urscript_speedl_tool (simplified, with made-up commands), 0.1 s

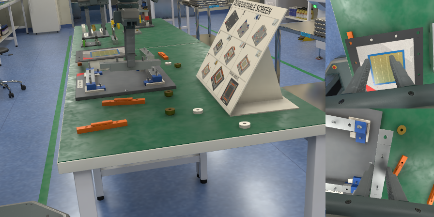R -122 275 1244, -6 100 -2, 21 -1 -98, 29. L -308 254 1801, 0 100 0, 98 0 18, 49. Base. Camera 385, -2 33 94, 100 7 0

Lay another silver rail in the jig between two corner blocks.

right: speedl(in_tool([-0.022, -0.116, 0.104, 0.00, -0.05, 0.03]), a=5)
right: rq_move(217)
left: speedl(in_tool([0.000, 0.000, 0.000, 0.00, 0.00, 0.00]), a=5)
left: rq_move(157)
set_base([0.000, 0.000, 0.00])
